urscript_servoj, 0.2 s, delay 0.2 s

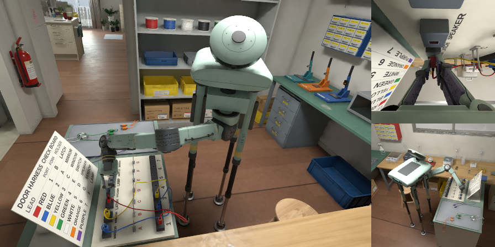R joints 37 106 119 87 109 106 41, 576 -474 66, 78 29 -55, -35 94 0, 13. Torso joints 614. Base. Camera 1156 -108 861, -84 -8 -54, -13 99 7
servoj([0.6405, 1.8441, 2.0775, 1.5098, 1.8943, 1.8542, 0.7207])
rq_move(227)
set_torso([0.614])
set_base([0.000, 0.000, 0.0000])

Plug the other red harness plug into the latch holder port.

servoj([0.6404, 1.8265, 2.0867, 1.5051, 1.9019, 1.8395, 0.7154])
rq_move(255)
set_base([0.000, 0.000, -0.0002])
